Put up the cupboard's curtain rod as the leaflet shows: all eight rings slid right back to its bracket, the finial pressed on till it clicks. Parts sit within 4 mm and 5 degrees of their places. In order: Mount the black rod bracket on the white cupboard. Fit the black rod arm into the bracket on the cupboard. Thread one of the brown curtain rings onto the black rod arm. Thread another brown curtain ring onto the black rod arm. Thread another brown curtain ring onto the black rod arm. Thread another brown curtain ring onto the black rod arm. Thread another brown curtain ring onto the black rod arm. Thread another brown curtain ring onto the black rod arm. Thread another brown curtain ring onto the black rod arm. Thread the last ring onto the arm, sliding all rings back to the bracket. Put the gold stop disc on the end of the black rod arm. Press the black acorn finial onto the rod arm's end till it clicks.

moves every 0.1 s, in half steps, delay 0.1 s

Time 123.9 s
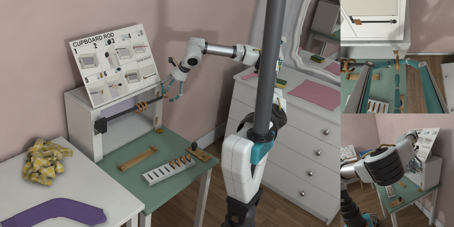C533 R508716634462586533591527533028t500493699i506503700m459523699e623657618

R492496470
R485496471
R480496475
R479496473e476488500
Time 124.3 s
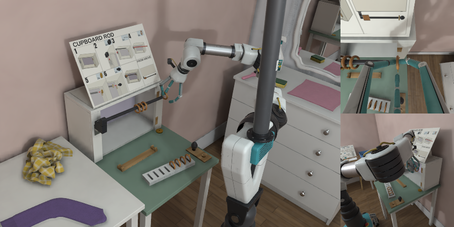C533 R507716630464587534591525533028t500493699i506503700m459523699e621656618

R478496474
R475496471t500500501
R469496465
R461496456t500501501
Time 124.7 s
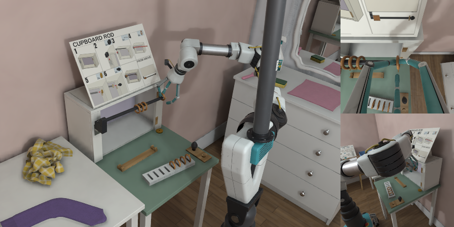C533 R503715626464587534591525533028t500493700i506503700m459523699e617653618

R454494449
R450494444t500502500
R449494443t500501499e440476493
R448494441e438476491
